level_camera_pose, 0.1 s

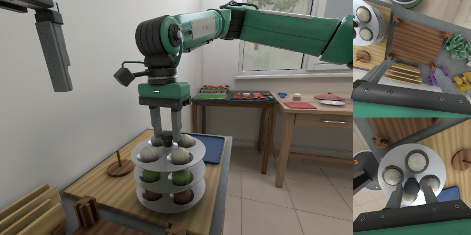R -31 158 360, 1 100 0, -85 1 53, 44. L -156 12 144, 0 100 0, -27 0 -96, 110. Base. Camera 1164, -2 31 95, 100 5 0
R492539340501600500415501553044 L461503286500600500473500404110 B500500500

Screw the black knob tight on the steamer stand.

R492540340501600499400501508044
